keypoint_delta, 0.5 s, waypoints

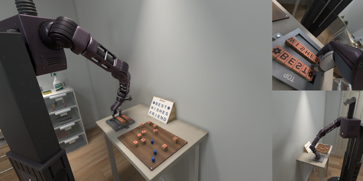R -192 466 878, -2 100 -1, -81 -2 -59, 16, tips 12 20 104, 13 59 106, 5 38 53, -8 35 47, -18 35 43. Base. Camera 491, -4 30 95, 99 11 0

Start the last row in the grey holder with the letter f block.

R507481491506499502499500497t500500500i500500500m500499508r500499506l500499505 B500500500
